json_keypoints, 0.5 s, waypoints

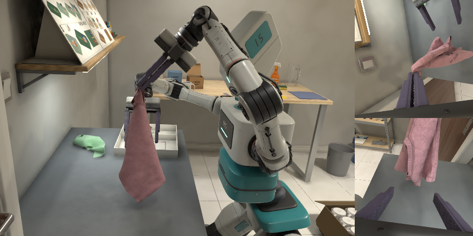R 467 29 183, 3 71 -71, 100 -4 0, 100. L 464 178 423, 67 -3 -74, -74 3 -67, 3. Base. Camera 451 1064 632, -10 -94 -33, -99 9 5
{"right": {"points": [463.0, -55.5, 268.2, 406.5, 32.0, 183.6, 526.6, 26.7, 183.2]}, "left": {"points": [384.1, 181.2, 512.5, 455.9, 178.0, 415.7, 473.1, 177.4, 431.3]}, "base": [0.0, 0.0, 0.000]}

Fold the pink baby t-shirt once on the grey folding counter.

{"right": {"points": [458.7, -55.2, 261.8, 420.8, 36.4, 180.5, 510.8, 29.5, 180.8]}, "left": {"points": [383.6, 181.4, 517.2, 456.0, 178.3, 420.8, 473.3, 177.7, 436.7]}}
